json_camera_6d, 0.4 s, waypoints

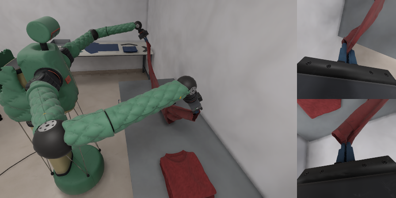R 245 58 774, 43 53 73, -25 -70 67, 3. L -8 -645 1716, 51 72 47, -84 53 10, 3. Base. Camera 1814, 5 -81 -58
{"right": {"position": [0.245, 0.058, 0.774], "rotation": [-0.866, 0.469, 0.172, -0.249, -0.703, 0.666], "gripper": 0.003}, "left": {"position": [-0.008, -0.645, 1.716], "rotation": [0.178, 0.441, -0.880, -0.840, 0.533, 0.098], "gripper": 0.003}, "base": [0.000, 0.000, 0.000]}

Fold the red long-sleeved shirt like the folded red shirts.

{"right": {"position": [0.182, 0.116, 0.798], "rotation": [-0.909, 0.403, 0.103, -0.235, -0.703, 0.671], "gripper": 0.006}, "left": {"position": [-0.073, -0.588, 1.740], "rotation": [0.182, 0.441, -0.879, -0.891, 0.453, 0.043], "gripper": 0.004}, "base": [0.000, 0.000, 0.000]}
